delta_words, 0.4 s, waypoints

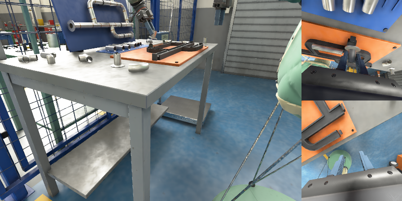R 371 2 1001, 0 100 0, 68 0 73, 46. L 12 55 1049, 48 84 -26, 47 0 88, 24. Camera 943, 0 43 90, 100 -1 0

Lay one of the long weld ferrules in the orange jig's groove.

R right 1 up 1 near 1 L right 10 up 31 near 9 tipaway 15 tipleft 27 close 24
